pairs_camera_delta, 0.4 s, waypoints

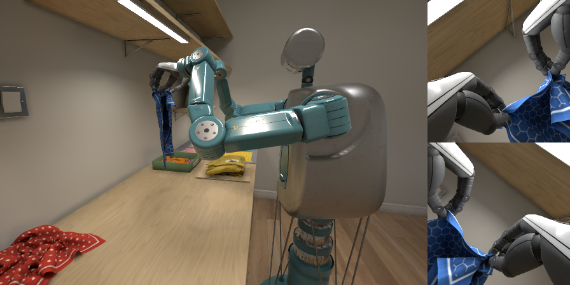R -185 -227 913, -64 76 12, -77 -62 -13, 0, tips 14 41 123, 22 54 125, 4 50 124. L -210 -201 795, -57 68 46, 70 69 -16, 0, tips 17 -41 123, 21 -56 125, 4 -56 125. Base. Camera 1220, 1 -98 -22

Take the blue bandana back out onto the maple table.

R: position x=+0 y=+0 z=+0 rotation rx=+0.0 ry=+0.0 rz=-0.1 thumb thumb_x=+3 thumb_y=+10 thumb_z=-3 index index_x=-2 index_y=-9 index_z=-4 middle middle_x=+0 middle_y=+0 middle_z=+0 | L: position x=+1 y=-1 z=+0 thumb thumb_x=+0 thumb_y=-8 thumb_z=-3 index index_x=+0 index_y=+6 index_z=-2 middle middle_x=+0 middle_y=+2 middle_z=-2 | base forward=+0 left=+108 turn_left=-0.1
